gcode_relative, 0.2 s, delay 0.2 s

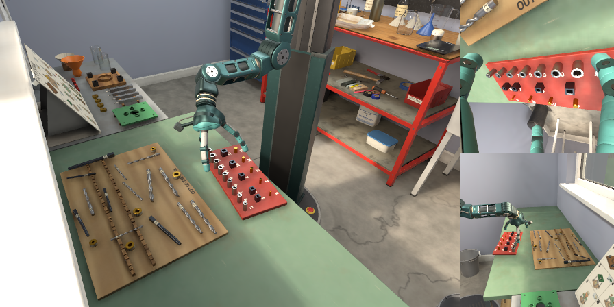R 451 -24 99, 11 38 -92, -97 -16 -19, 148, tips 0 -84 152, 73 42 153, -73 42 153. Base. Camera 1064 385 657, -69 -41 -60, -52 85 1

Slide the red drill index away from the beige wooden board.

G91 G1 X19.5 Y27.0 Z2.8 A-10.5 B7.7 C11.1 S147.8
M100 (base) 0.1 0.0 0.0
